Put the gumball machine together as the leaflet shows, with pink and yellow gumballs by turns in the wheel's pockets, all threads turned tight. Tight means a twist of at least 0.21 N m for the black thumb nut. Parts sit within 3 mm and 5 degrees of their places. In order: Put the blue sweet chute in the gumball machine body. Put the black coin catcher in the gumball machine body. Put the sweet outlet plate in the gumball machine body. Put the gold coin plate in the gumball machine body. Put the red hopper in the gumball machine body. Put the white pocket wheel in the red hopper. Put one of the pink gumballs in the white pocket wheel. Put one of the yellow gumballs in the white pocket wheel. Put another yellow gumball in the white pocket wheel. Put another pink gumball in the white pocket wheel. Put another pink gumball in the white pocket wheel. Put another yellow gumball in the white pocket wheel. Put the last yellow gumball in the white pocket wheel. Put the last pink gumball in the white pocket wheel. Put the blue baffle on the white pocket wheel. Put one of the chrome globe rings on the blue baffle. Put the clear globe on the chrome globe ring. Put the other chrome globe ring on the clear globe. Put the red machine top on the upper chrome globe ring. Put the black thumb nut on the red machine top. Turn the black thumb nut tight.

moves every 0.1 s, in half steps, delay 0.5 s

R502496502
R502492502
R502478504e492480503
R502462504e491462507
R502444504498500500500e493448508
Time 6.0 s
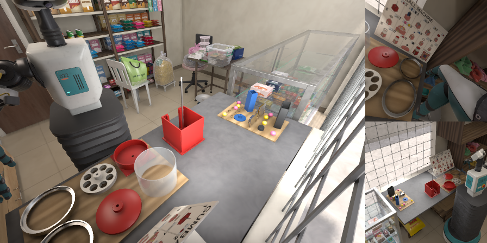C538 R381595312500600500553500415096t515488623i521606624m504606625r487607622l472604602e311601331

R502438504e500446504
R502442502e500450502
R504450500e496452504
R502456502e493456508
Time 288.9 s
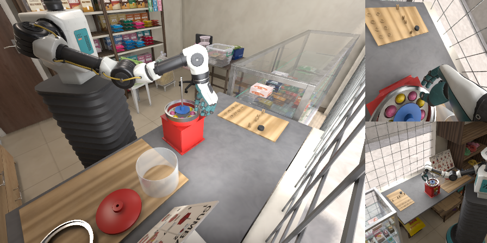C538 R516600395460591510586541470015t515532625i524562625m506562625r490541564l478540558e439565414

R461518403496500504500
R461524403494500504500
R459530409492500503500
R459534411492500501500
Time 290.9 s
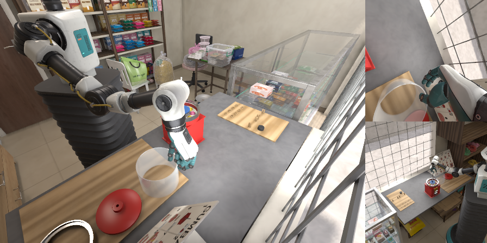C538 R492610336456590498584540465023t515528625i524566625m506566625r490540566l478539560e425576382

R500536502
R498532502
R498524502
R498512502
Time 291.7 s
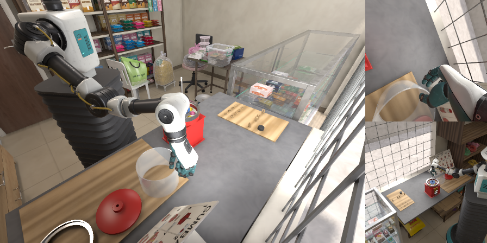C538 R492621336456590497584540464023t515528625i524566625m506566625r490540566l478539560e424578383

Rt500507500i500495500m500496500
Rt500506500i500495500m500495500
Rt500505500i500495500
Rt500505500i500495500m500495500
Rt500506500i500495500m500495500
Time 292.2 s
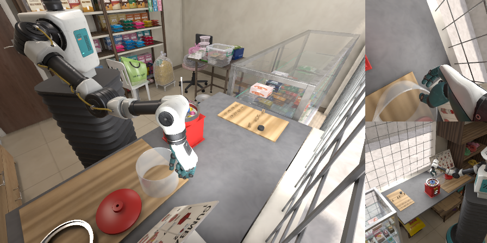C538 R492623336456590497584540464021t515529625i524565625m506565625r490540566l478539560e423579383

Rt500501499i500495500m500495500
Ri500499500m500495500
Rt501507498i499497499m500499499
Rt501513496i499496498m500498498r500500498l501501498
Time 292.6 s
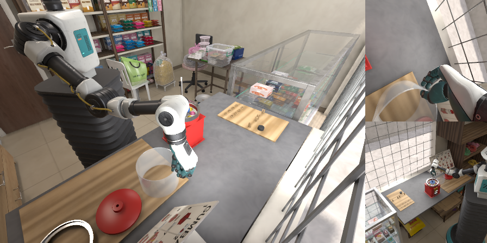C538 R492623336456590497584540464006t515537625i524558625m506559625r490540566l478539560e423579383

Rt502519494i499494497m499496497r500500497
Ri498493497m499494497l501501497
R498492502t501515495i498492497r500500497
R498472502i498491497r500500497l501500498
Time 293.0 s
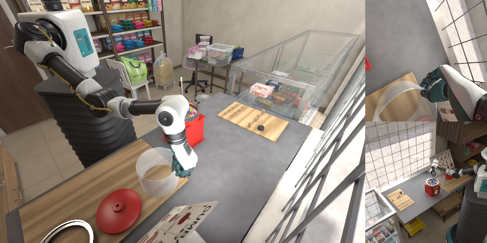C538 R492623336456590497585540464002t515538625i524555626m506554626r490540566l478539560e423579383

R498448504500498500500r500500497l500500498
R503420508500494500500
R507408519500490500500r500501497l500500498
R519400534500488500500
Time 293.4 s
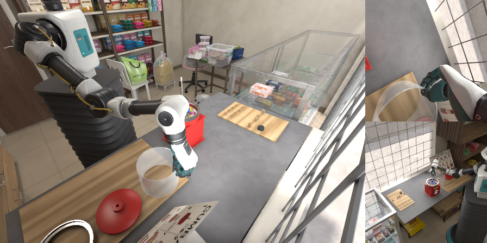C538 R492622336457590497585540464000t515541624i524556626m506555625r490540563l479540557e423579383

R526398550500486500500r500501497l500501498
R532398559502484502500
R531398561502484502500
R531398561500484502500r500501499l500501498
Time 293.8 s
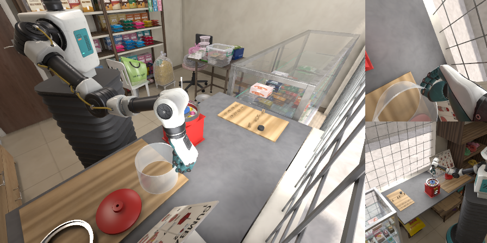C538 R492615337457590497585540466000t515541624i524555626m506555625r490540560l479540555e424578382

R527398560500484500500
R525396562500484500500
R525396562500484500500r500501499
R523398562500484502500
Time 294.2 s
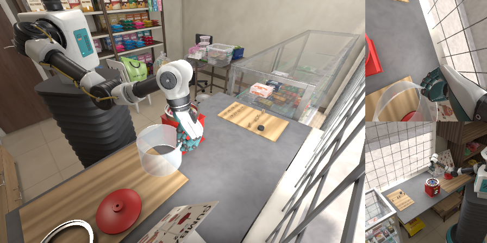C538 R498593346458590492589539475000t515541624i524555626m506555625r490541557l478541553e433568388

R523398562500484502500
R521398562500484502500
R521396564500484502500
R517400568500482502500
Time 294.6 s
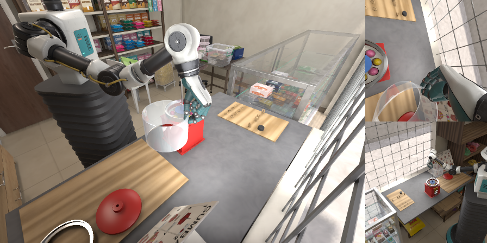C538 R503576356459590488591539484000t515541624i524555626m506555625r490542556l478542551e438559393

R514404573500482500500
R511418585500484500500
R510432597500486498500
R510454609500488498500
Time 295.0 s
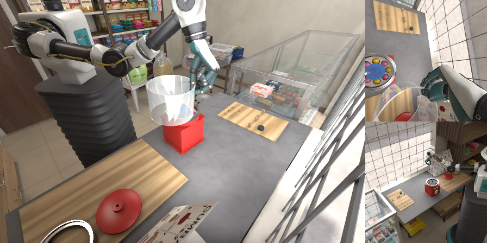C538 R508557367460590484592540494000t515541624i524555626m506555625r490543556l478542551e444544400

R509476611500492498500
R507502593500494500500
R503524566500496502500t500513495m500493496
R500556532
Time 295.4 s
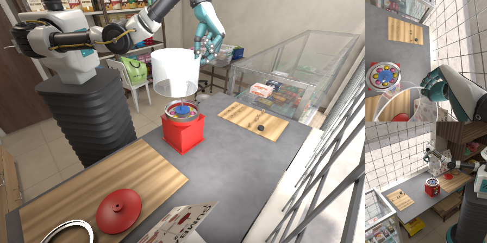C538 R512539381462590479591540505000t515541624i524555626m506555625r490543556l478542551e445527407

R497584512
R498598502
R498600502
R498598504
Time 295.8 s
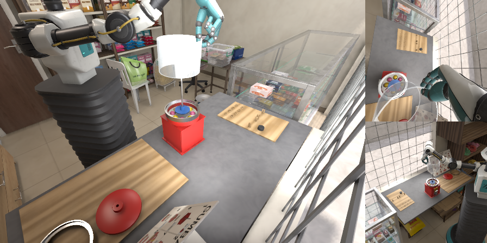C538 R514534401464590476591539511000t515541624i524555626m506555625r490543556l478542551e445522418

R498594506
R498576504
R498556504
R496530502
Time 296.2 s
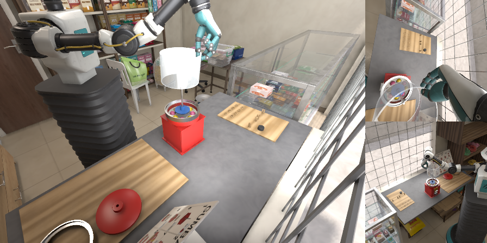C538 R515549405464590476591540511000t515541624i524555626m506555625r490543556l478542551e445536421

hold
R498496502
hold
hold
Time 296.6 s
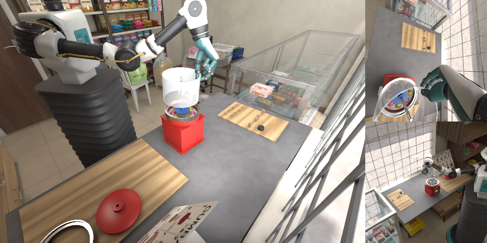C538 R515568405464590476591540511000t515541624i524555626m506555625r490543556l478542551e443551423

R498498504500498496500
R496502504501498490500
R494506506501498484500
R494506504501500486500
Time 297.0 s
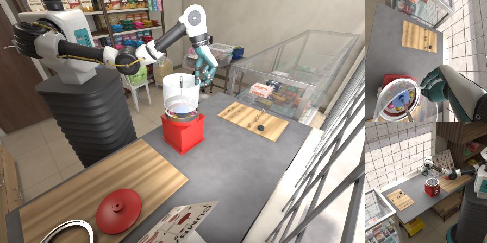C538 R515572405464590476591540512000t515541624i524555626m506555625r490543556l478542551e442554423

R496506504501500490500
R498506502
R498508502
R496504502
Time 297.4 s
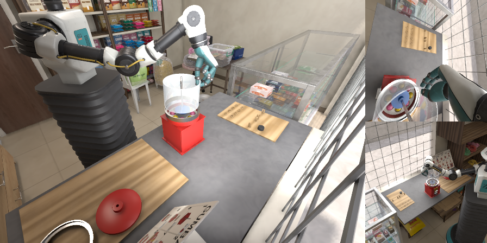C538 R515573405468592476593535512000t515541624i524555626m506555624r490543556l478542551e440558424

R494502502
R490500501
R488498501
R492500501500500502500
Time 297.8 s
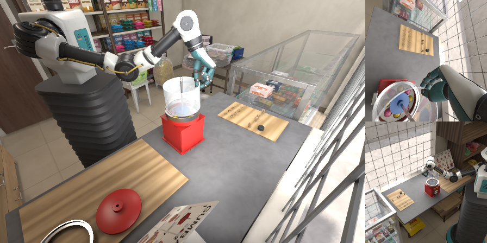C538 R514575405474594477595529513000t515541624i524555626m506555624r490543556l478542551e439562425

R498502504500500504500
R504504504498500506500
R504504504498500506500
R506504504498500506500
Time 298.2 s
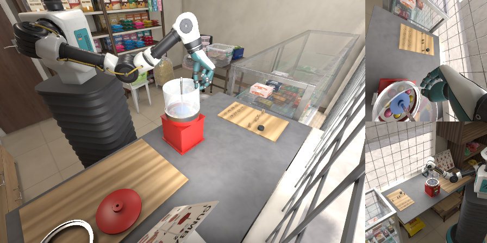C538 R514576405474594477595529513000t515541624i524555626m506554624r490543556l478542551e438563425

R506506504500500506500
Ri498491496m499494497
R500498502500500502500
hold
